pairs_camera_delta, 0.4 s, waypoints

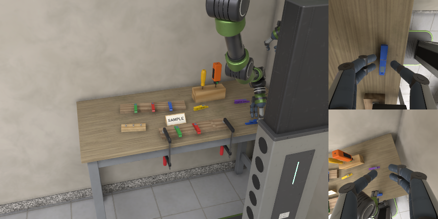R 579 -327 1776, -8 47 88, 100 1 8, 25, tips 0 -22 145, 12 20 146, -12 21 146. L 498 42 1797, 0 83 55, 17 54 -82, 31, tips 0 25 146, 12 -24 147, -12 -24 147. Base. Camera 1038, -1 -85 -53

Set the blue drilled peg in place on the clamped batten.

R: position x=+0 y=+0 z=+0 grip=+1 thumb thumb_x=+0 thumb_y=+0 thumb_z=+0 index index_x=+0 index_y=-1 index_z=+0 middle middle_x=+0 middle_y=+0 middle_z=+0 | L: position x=-1 y=+12 z=+8 rotation rx=+0.2 ry=+0.0 rz=-0.1 thumb thumb_x=+0 thumb_y=+0 thumb_z=+0 index index_x=+0 index_y=+0 index_z=+0 middle middle_x=+0 middle_y=+0 middle_z=+0 | base forward=+0 left=+0 turn_left=+0.0
